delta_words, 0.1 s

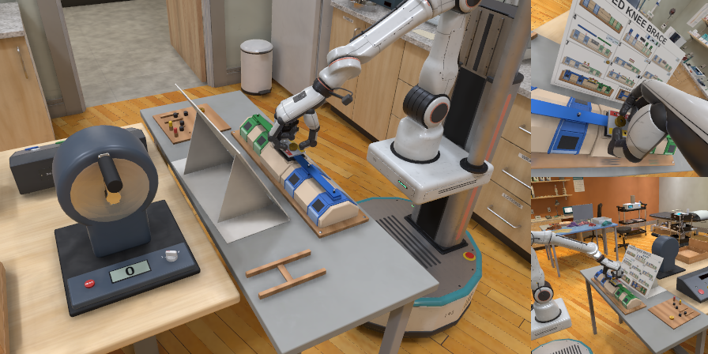R 95 734 1154, 0 100 -1, -99 0 -12, 17, tips 24 39 155, 24 94 156, 9 62 105, -14 57 93, -31 56 84. Base. Camera 825, 1 59 81, 100 -2 0

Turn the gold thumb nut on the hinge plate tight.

R up 1 ccw 9 close 1t500500500i500499500m500500500r500500500l501499500 B500500500
